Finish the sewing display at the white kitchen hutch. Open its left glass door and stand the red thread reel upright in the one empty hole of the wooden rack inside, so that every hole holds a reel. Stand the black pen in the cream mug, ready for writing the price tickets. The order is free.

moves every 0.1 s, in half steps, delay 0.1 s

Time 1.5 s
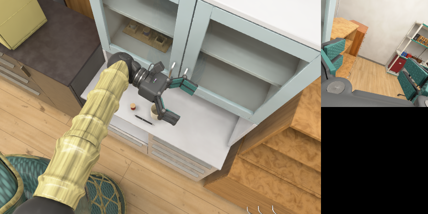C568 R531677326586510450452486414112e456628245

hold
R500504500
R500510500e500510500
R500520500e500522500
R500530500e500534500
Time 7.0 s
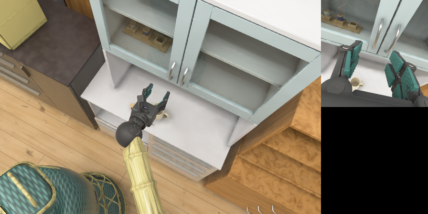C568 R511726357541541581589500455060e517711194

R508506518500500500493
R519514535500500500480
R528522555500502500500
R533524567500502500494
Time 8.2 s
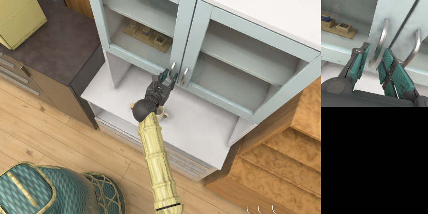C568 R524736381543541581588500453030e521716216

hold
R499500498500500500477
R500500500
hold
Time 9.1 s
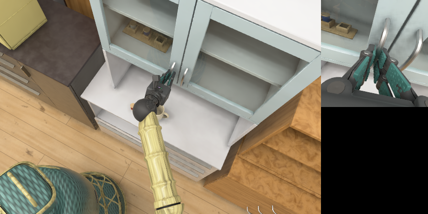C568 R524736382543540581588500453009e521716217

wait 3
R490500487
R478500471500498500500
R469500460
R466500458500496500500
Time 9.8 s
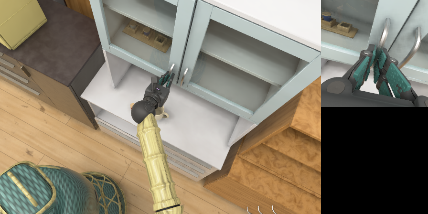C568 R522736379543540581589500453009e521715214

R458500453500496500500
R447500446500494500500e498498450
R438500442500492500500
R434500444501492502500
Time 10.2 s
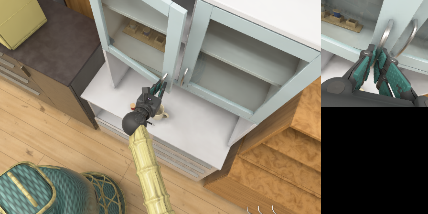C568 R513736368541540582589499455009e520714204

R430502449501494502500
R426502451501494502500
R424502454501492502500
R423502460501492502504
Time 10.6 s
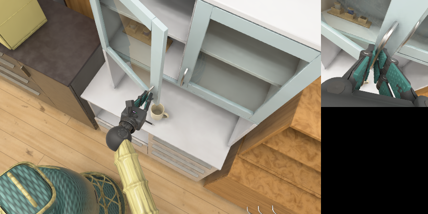C568 R499736356539540583591499458009e516711194

R420502464501492502500
R422502470501492502500
R438502478501492502504e492496491
R456504489501494502517
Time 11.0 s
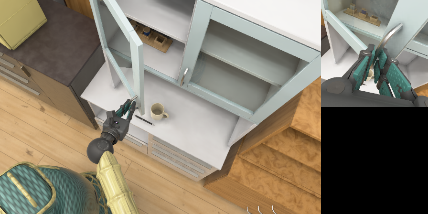C568 R482736346536540584592499462011e511707188

R477504497
hold
hold
R499496498
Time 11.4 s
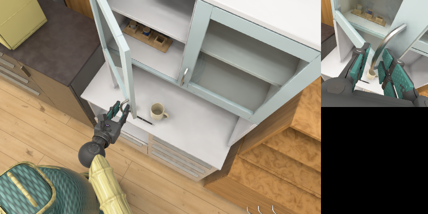C568 R476736345533540585593499464028e510706188

R492488482
R486482457500498500500
R499488428500488500500
R521500413500478500500
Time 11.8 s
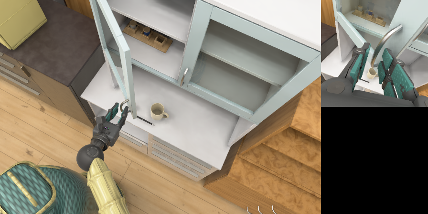C568 R475734340533540585593500464028e509707183

R555512423499470503500
R578516451498466501500e573620419
R593514496500470500500e575608465
R598508532500476500500e567584507
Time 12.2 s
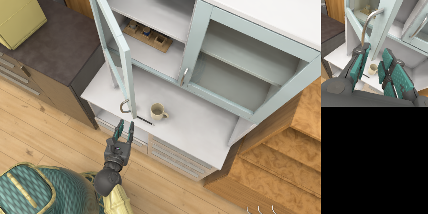C568 R484736325515541590599500484028e520726162

R595506551500480500500e562570533
R588504557500482500500
R559502565500488500500
R524502576500492500500
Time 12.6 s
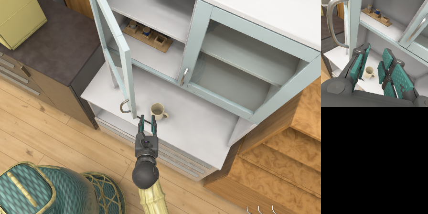C568 R505737334500541591600500500028e534742168

R490500578
R475500568
R465498544502500499500
R462498522500498500500
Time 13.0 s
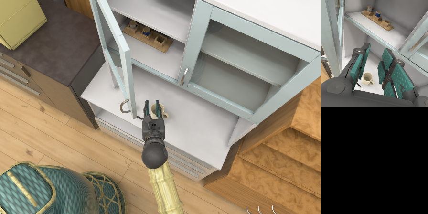C568 R506738349497541591600500504028e537740183

R460500503
R457500486497498499500
R440498470495492499500
R424498462493488500500
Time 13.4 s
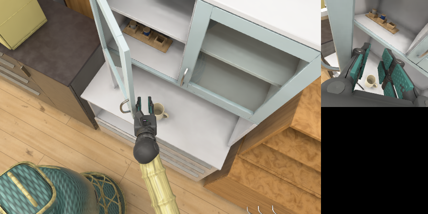C568 R498738351495542591600500505028e535736186

R415500462490486499500
R407500465488486500500
R403500469488486500500
R401498475489484497500
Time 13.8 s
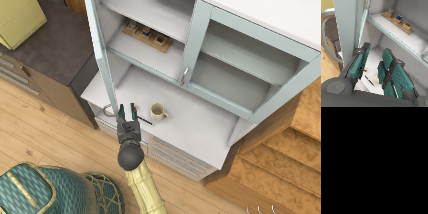C568 R480737343487548587599500514028e533733184

R403500481489484497500e493482532
R402500488489484497500
R405498493489484497500
R408498499489484497500
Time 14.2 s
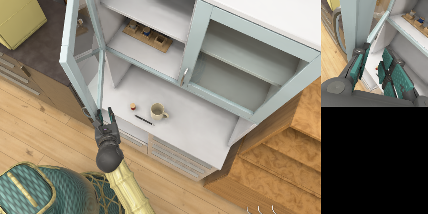C568 R459737338479554581597499525028e530728189

R418500502490486499500
R425500507492488498500
R432500508492490498500
R440498508493490497500
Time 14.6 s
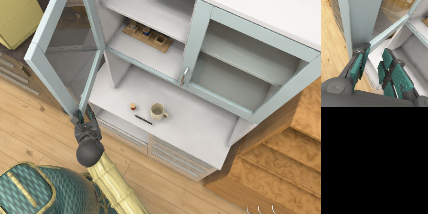C568 R441737338473561575594499535028e527721200

R448500510495490499500
R453500511495492499500
R458500511495492499500
R461498509496492498500
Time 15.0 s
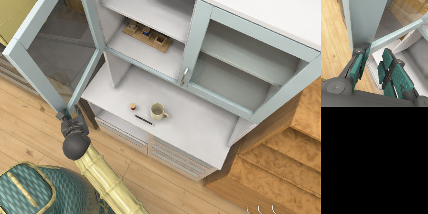C568 R429737341469565570591500541028e523717209

R466500509497494499500
R473500509497496499500
R484500505
hold
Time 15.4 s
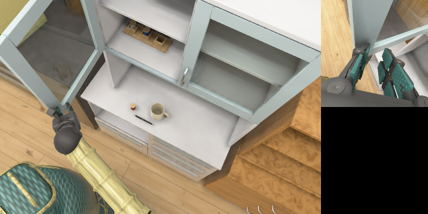C568 R421736342467567567589500545028e520715216

hold
R500500500
hold
hold
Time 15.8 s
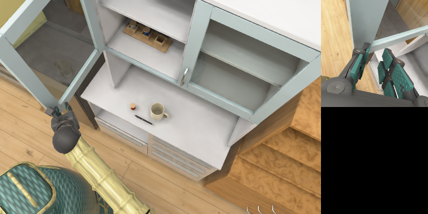C568 R421736342467567566589500545028e520715216

R498500501
hold
hold
hold
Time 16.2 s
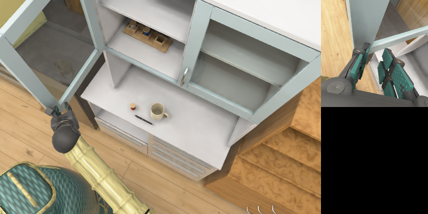C568 R420737343467567566589500545028e520714217

hold
R519512489
R540528481500500500503
R563548484503504501500
R571564495503508501509
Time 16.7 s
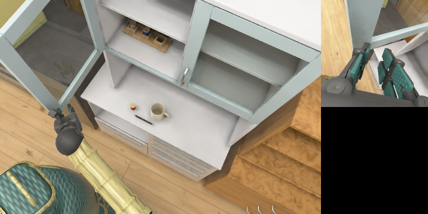C568 R424739341467567566589500545028e523717213

R568574520504512500500
R560578543507518500506
R555580553509522499500
R552582553509522499504
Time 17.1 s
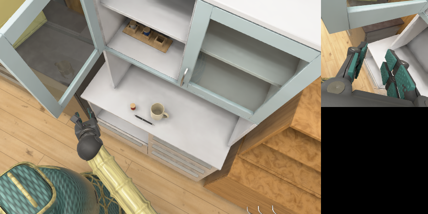C568 R439755344472564572593499537043e528723207

R550586549509522499500
R548592546511522498505e478476525
R542596543511522498500e497498541
R540598539512522500504e525534557
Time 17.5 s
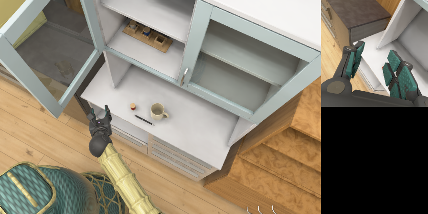C568 R450774355484559580598496522053e524718210

R539600538512522500500e552574572
R538600536512520500504
R532600534513520502500
R530602531513522502504
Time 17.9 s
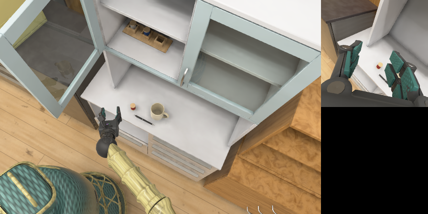C568 R459795363496552585600496507062e533732224

R530602531514522501500
R529604534514520501504
R528604532513520502500
R530604531512522500503
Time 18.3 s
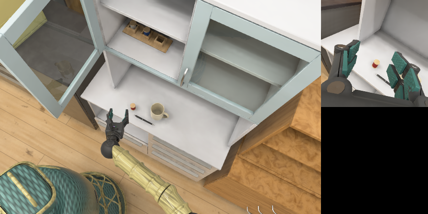C568 R465818370509544589600497492070e544759238

R529600529512520500500
R525592527512518500500
R521570520510516501500
R513546513507510500500e497552523
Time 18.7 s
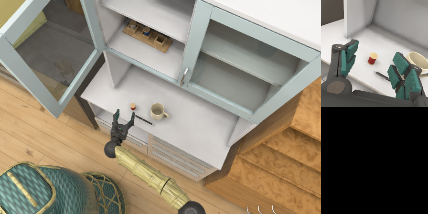C568 R472839376521537591598499478073e548786249

R507522508e497522511
R502506503500502500503
R500500500500502500503
hold
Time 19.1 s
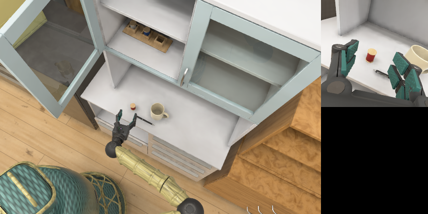C568 R473846378525534591597500474075e548793251

hold
hold
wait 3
R503498498
hold
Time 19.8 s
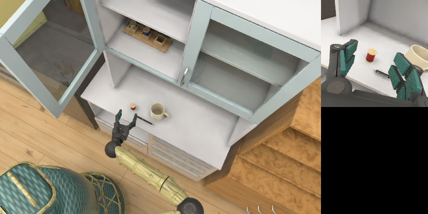C568 R473846378525534591596500473076e548793251

hold
hold
R504512519500500500492
R508524537500500500483
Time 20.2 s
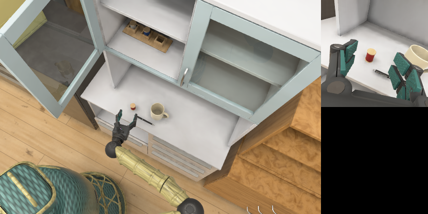C568 R474845378525534591596500473076e548793251

R511534554
R511534561500500500496
R513530557
R511526549
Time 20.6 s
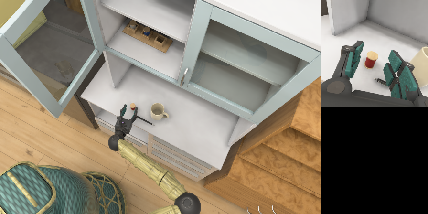C568 R476852390525534591596500473055e546798257

R510518536500500500497
R507512528
R505506516
hold
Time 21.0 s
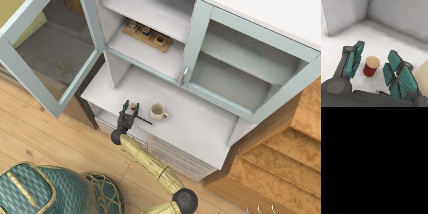C568 R478856397525534591596500473052e544802262

hold
R500500500500500500460
R500500500500500500460
R500500500500500500460
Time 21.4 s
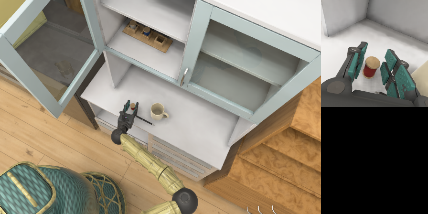C568 R479856398525534591596500473029e544802262

hold
hold
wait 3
R497476495e501476497
R495450487e502454492
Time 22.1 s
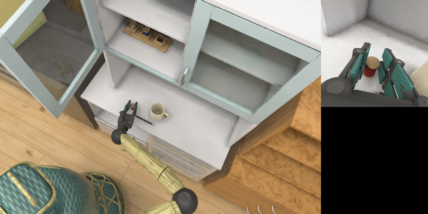C568 R478856397525534591596500473028e544802262

R489428469
R482420455500502500500
R478420439500504500500
R474420432500504500500
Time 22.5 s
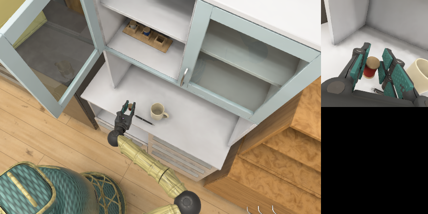C568 R476841390526534590596500472028e545791258

R478414439500504500500e497428472
R487404454500506500500e492420475
R492396470500506500500
R495392480500506500500
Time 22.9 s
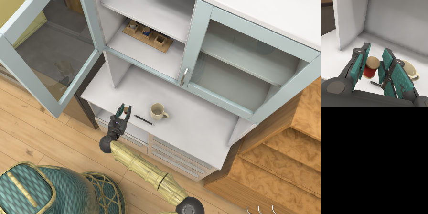C568 R472821378529534589595501469028e545776252

R499390487499504498500
R502390492499504498500
R504390495500504500500
R505390497501506502500
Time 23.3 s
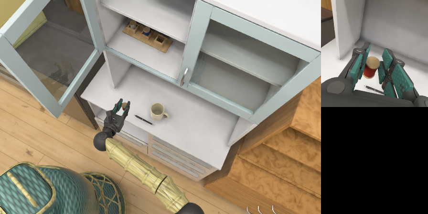C568 R472797375532534588594500466028e542759246

R508390502500506500500
R510390508502504499500
R515392517502504499500
R521394524500506500500
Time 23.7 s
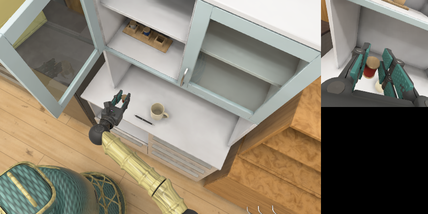C568 R474774376536534587593500462028e537745240

R526400536500506500500
R530408547502504499500
R536418560502504499500
R542430571502506499500
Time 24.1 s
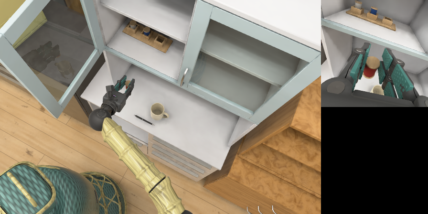C568 R480753385539535585591500458028e532735239

R545442580502506499500
R547452584502504499500
R549458583502504499500
R545462576502504499500
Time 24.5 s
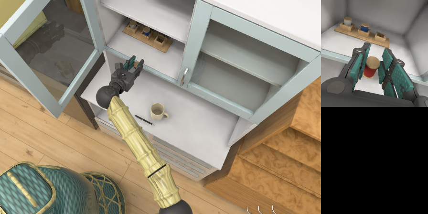C568 R490740402542535584589500455028e526732248

R532470558
R522480538502502499500
R510490517
hold
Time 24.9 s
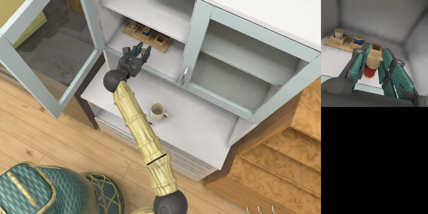C568 R497735413544535583588500453028e522732257

hold
hold
R512502512507500503500
R521504524515500505500
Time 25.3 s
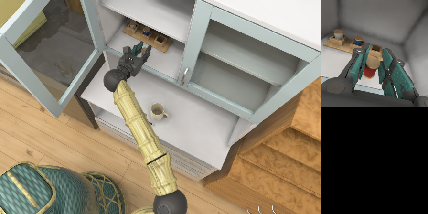C568 R497734413544534583588500453028e522732257

R534506538522500506500
R542506547527500507500
R547504551531500509500
R551506554533500508500
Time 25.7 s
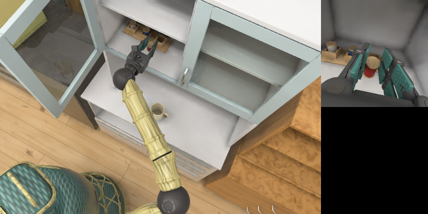C568 R505735422543522588588513454028e525739261

R547506551530500508500
R542506547527500507500
R530508538518500503500
R519510528
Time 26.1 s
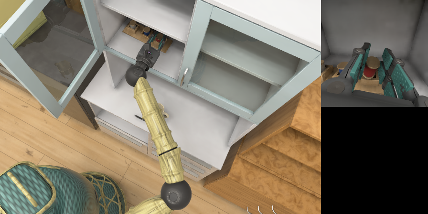C568 R515737432542507591587527458028e529753268

R508506514503500501500
hold
hold
hold
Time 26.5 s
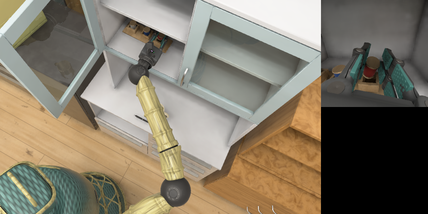C568 R516738435542505591587528459028e529757270

hold
R499504498
R499508498
R501508497502500499500
R500506493
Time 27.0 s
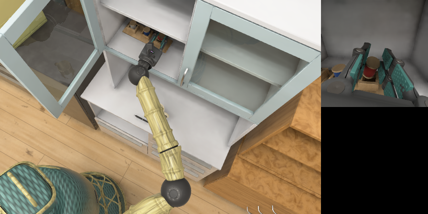C568 R516739435542505591586528459028e530757270

R501502490
R501502490
R500506496496498498500
R499510503492500498500
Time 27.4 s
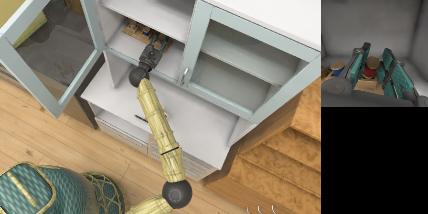C568 R517740433542504591587528459028e531758269

R500510507485500498500
R500500500500500500500
hold
hold
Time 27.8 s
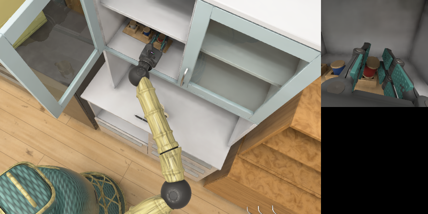C568 R516739433542506591587526458028e530756268

R500500500500500500500
hold
hold
R499494503
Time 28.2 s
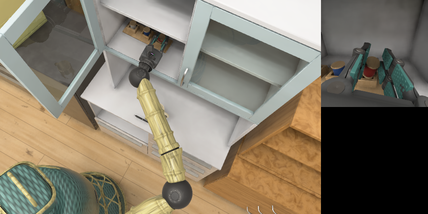C568 R517740433541504591587527459028e531758268

R499490505
R498490508
R496492509501500502500
hold
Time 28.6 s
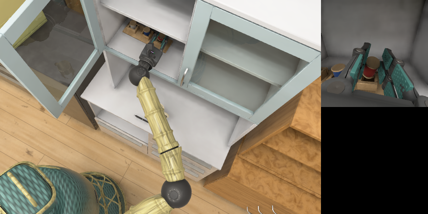C568 R516738434541504591587527459028e530757269

hold
hold
hold
hold
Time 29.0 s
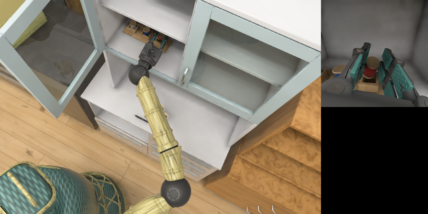C568 R516738435541504591587528459028e529757270

R499502498
R498506497
R499508494498500501500
R500504493
R501500490
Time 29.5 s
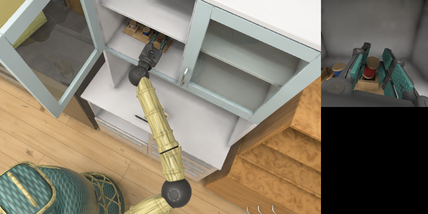C568 R516739434541505591587528459028e530757269

R501502490
R500506496497500499500
R499510503493500500500
R498508508486502497500
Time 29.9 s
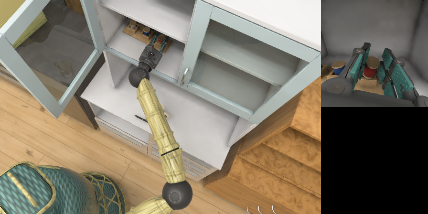C568 R516739433541506591587527459028e531757268

R497510511478500494500
R502502499504500502500
R503502493515500505500
hold
